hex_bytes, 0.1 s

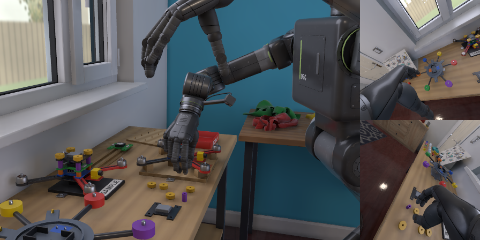R 21 345 930, 0 100 0, -41 0 -91, 26, tips 15 26 124, 24 67 125, 6 67 126, -10 41 66, -21 39 60. L 13 58 594, 0 100 0, 100 0 8, 96, tips 15 12 123, 21 -106 124, 4 -106 125, -13 -107 122, -28 -104 102. Camera 1194, 0 23 97, 100 -2 0

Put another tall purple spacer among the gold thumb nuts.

76B6E57A87FF8088FDB9E800800800800800800800800800800800800800800800800800800800800800000800800800800800800800800800800800800800800800
